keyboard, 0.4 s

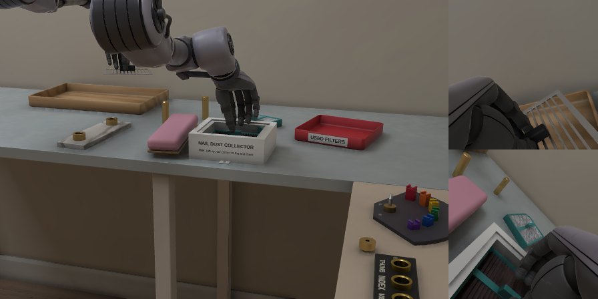R 26 327 1258, 16 98 6, 25 -10 96, 24, tips 16 27 124, 22 65 126, 5 66 125, -13 67 122, -33 69 110. L -293 268 1706, 5 99 10, 19 9 -98, 5, tips 15 -36 124, 21 -56 127, 5 -57 126, -11 -48 122, -29 -50 109. Base. Camera 395, 0 30 96, 100 -1 0

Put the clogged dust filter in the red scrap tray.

R> a1 f15 s1 x15 thumb -1 5 0 index -1 -9 -1 middle 0 -6 0 ring 1 -6 0 little 1 -8 0 L> x5
